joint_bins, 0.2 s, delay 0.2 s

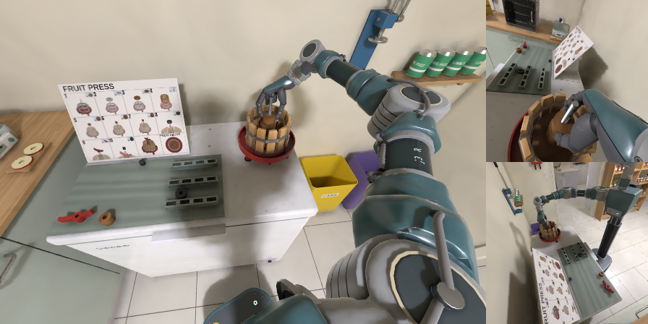R joints 88 61 -89 55 130 -79 -49, 579 -381 186, -23 23 -94, 70 71 1, 38, tips 16 18 124, 24 71 125, 7 71 125, -10 42 56, -22 42 51. Torso joints 730. Base. Camera 122 -41 596, 56 -29 -77, -46 -89 0

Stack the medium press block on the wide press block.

128 128 128 128 128 128 128 61 128 126 129 128 129 129 128 129 129 128 129 127 128 128 128 128 128 128 128
